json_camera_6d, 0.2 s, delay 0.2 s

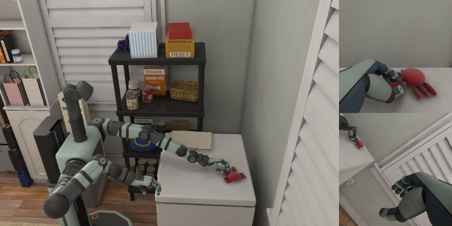R -75 350 1253, 40 82 40, 92 -35 -20, 44, tips 12 11 105, 17 68 105, 4 68 105, -10 68 102. L 313 332 1581, 58 80 -15, -81 54 -24, 8, tips 13 -34 101, 17 -50 104, 3 -60 105, -11 -56 103. Camera 1127, -3 -86 -51
{"right": {"position": [-0.075, 0.350, 1.253], "rotation": [0.024, -0.448, 0.894, 0.915, -0.350, -0.200], "gripper": 0.044, "thumb": [0.012, 0.011, 0.105], "index": [0.017, 0.068, 0.105], "middle": [0.004, 0.068, 0.105], "ring": [-0.010, 0.068, 0.102]}, "left": {"position": [0.313, 0.332, 1.581], "rotation": [0.109, -0.259, -0.960, -0.806, 0.542, -0.238], "gripper": 0.008, "thumb": [0.013, -0.034, 0.101], "index": [0.017, -0.050, 0.104], "middle": [0.003, -0.060, 0.105], "ring": [-0.011, -0.056, 0.103]}}

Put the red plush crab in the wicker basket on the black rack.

{"right": {"position": [-0.075, 0.350, 1.253], "rotation": [0.024, -0.448, 0.894, 0.915, -0.349, -0.200], "gripper": 0.044, "thumb": [0.012, 0.011, 0.105], "index": [0.017, 0.068, 0.105], "middle": [0.004, 0.067, 0.105], "ring": [-0.010, 0.068, 0.102]}, "left": {"position": [0.310, 0.332, 1.582], "rotation": [0.111, -0.259, -0.960, -0.807, 0.540, -0.239], "gripper": 0.000, "thumb": [0.016, -0.049, 0.095], "index": [0.017, -0.042, 0.101], "middle": [0.003, -0.053, 0.103], "ring": [-0.011, -0.052, 0.102]}}
